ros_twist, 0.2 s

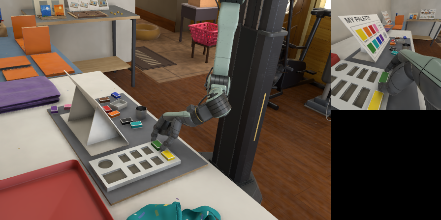R 533 241 43, 58 5 -81, 8 -100 0, 25, tips 21 26 149, 19 86 150, 8 54 76, -14 52 68. Base. Camera 1016 1057 689, -46 -75 -47, -87 49 6

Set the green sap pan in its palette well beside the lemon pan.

twist: {linear: {x: 0.000, y: 0.000, z: 0.000}, angular: {x: 0.00, y: 0.00, z: 0.00}}
gripper: {position: 0.027}
thumb: {thumb_x: -0.005, thumb_y: -0.035, thumb_z: 0.003}
index: {index_x: -0.003, index_y: 0.035, index_z: 0.003}
middle: {middle_x: 0.000, middle_y: 0.000, middle_z: 0.000}
ring: {ring_x: 0.000, ring_y: 0.000, ring_z: 0.000}
cmd_vel: {linear: {x: 0.000, y: 0.000}, angular: {z: 0.00}}
